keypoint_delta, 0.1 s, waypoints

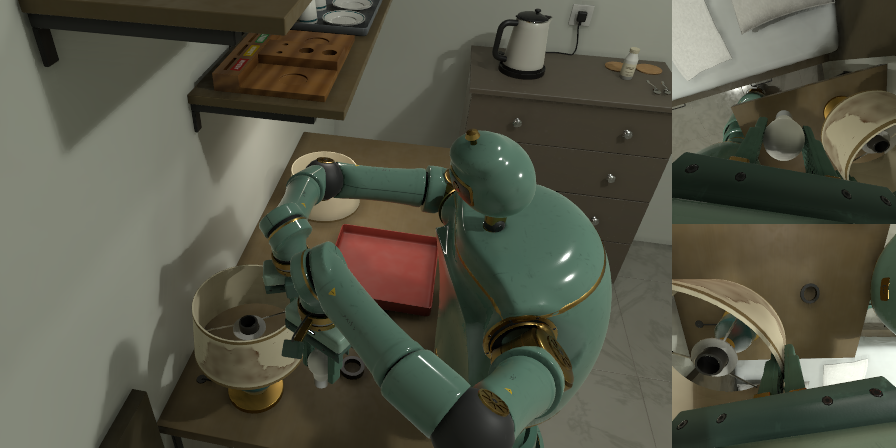R -58 828 775, 10 100 0, 99 -10 7, 4. L -13 758 584, 0 100 0, -76 0 65, 43. Base. Camera 1083, 1 62 78, 100 -1 0

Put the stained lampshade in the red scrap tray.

R500484500506500501497501500 L501500501505499494493499504 B500500500
